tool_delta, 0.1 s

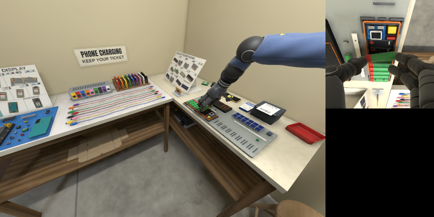R 274 407 572, -17 94 29, -89 -2 -46, 53, tips 0 -39 177, 15 42 178, -15 30 177. Camera 475, 0 60 80, 100 0 0

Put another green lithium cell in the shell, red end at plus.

R497500504499496514485t500507499i500487498m500500500
